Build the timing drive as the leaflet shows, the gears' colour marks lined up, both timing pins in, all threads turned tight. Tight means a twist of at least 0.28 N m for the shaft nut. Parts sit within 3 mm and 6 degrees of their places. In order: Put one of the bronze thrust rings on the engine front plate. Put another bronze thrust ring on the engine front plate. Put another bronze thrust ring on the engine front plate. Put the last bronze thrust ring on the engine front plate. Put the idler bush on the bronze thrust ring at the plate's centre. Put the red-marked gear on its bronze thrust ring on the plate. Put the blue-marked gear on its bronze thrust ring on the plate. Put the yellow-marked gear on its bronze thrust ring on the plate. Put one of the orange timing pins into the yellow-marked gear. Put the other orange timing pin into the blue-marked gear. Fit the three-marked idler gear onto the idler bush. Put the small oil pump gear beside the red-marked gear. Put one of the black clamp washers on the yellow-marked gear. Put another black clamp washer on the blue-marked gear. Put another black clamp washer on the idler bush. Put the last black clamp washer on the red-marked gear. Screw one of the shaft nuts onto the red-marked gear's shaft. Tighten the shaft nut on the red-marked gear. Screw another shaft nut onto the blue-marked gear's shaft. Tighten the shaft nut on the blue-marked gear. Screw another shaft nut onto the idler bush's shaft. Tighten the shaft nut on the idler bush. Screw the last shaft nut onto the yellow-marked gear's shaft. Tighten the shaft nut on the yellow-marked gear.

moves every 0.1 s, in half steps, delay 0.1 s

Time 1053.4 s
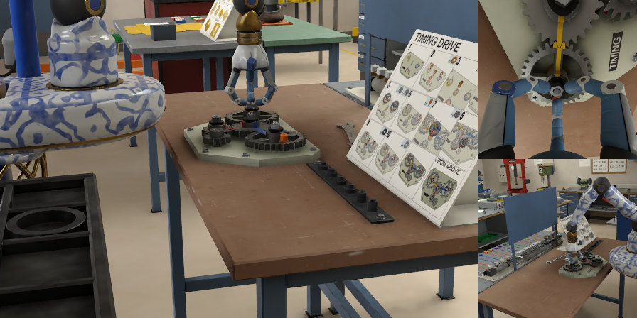C517 R503600696500600500409500541025t500480633i518510632m482511632e456472683

R500500500500472500500t500504500i496498500m504497500
Rt500504500i496498500m504497500
Rt500501500i496498500m504498500
Rt500498500i501500500m504498500
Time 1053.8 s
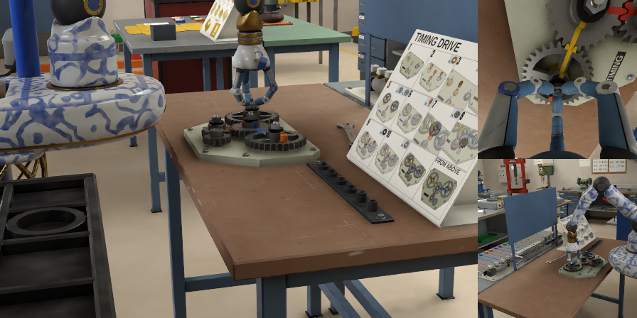C517 R503600696500600500403500523015t500485633i514508633m486508633e458471680

R498500501500504500500t500502498i497498498m503499498
R500502500500518500500t500504498i495498497m504498497
R499502498500540500500t500504498e489506517
R499502498500572500500
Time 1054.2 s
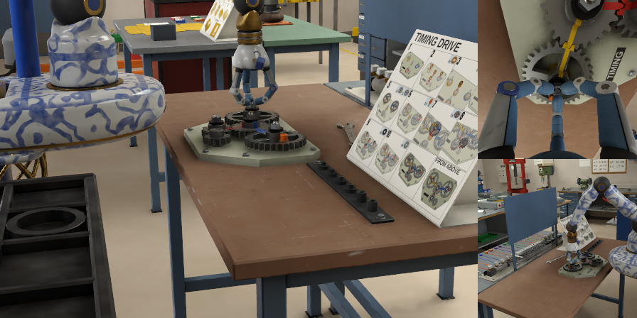C517 R503600696500600500405500532014t500485632i513508632m488507632e458471680

R497502499500600500500i496497498
R498504501500614500500e479514537
R498504501501616502500
R500504500501616502500
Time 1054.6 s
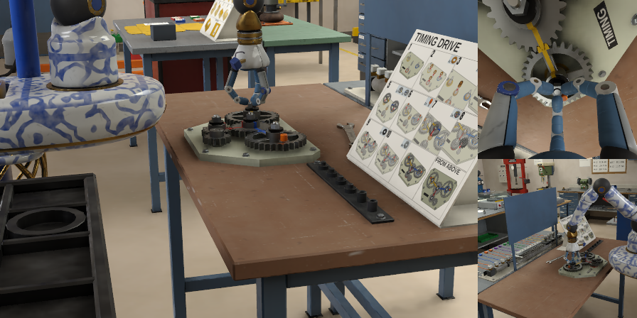C517 R503600696500600500449500586014t500485632i513507632m487507632e454473686

R500504500500616500500e477520538
R498504501500616500500m504497498
R498504501500616500500e477524538
R498504501501618502500
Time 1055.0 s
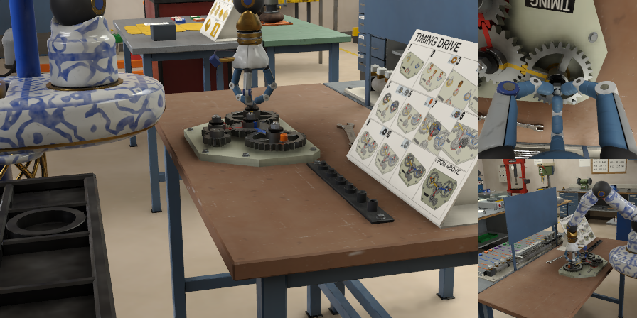C517 R503600696500600500529499596014t500485632i513507632m487507632e449476693

R498504501501616502500e478528535
R498504501500616500500
R498504501500616500500
R498504501500616500500e482530532
